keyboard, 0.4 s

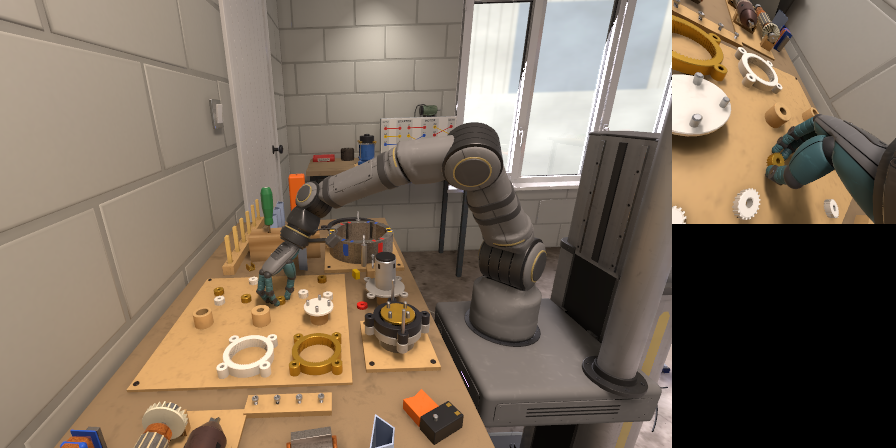R -129 369 604, 0 100 0, -81 0 -59, 16, tips 13 23 104, 20 50 106, 5 53 105. Base. Camera 383, -1 33 94, 100 3 0

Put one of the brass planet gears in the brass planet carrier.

> d18 r31 s9 q1 x16 thumb 0 6 -2 index -1 -1 -1 middle 0 -4 -2
